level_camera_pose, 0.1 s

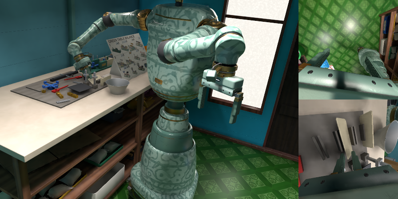R -347 561 1607, 49 84 -25, 74 -55 -39, 21. L 229 334 724, 0 100 0, -63 0 78, 110. Base. Camera 603, 3 39 92, 100 -7 0
R413640652549584475574445461021 L557583431500600500437500578110 B500500500

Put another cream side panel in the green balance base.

R415640651548584475575446461021
